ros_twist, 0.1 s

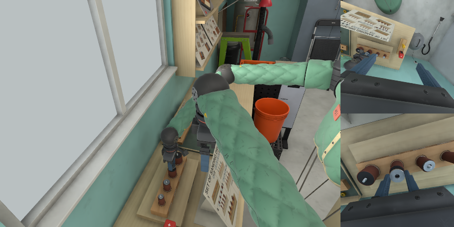R 828 42 155, 0 0 -100, 5 100 0, 39. L 619 318 583, 0 0 -100, 0 100 0, 110. Base. Camera 581 770 1058, 25 -77 -59, -96 -26 -6

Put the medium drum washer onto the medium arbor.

right_twist: {linear: {x: 0.010, y: 0.003, z: -0.016}, angular: {x: 0.00, y: 0.00, z: 0.00}}
right_gripper: {position: 0.031}
left_twist: {linear: {x: 0.000, y: 0.000, z: 0.000}, angular: {x: 0.00, y: 0.00, z: 0.00}}
left_gripper: {position: 0.110}
cmd_vel: {linear: {x: 0.000, y: 0.000}, angular: {z: 0.00}}
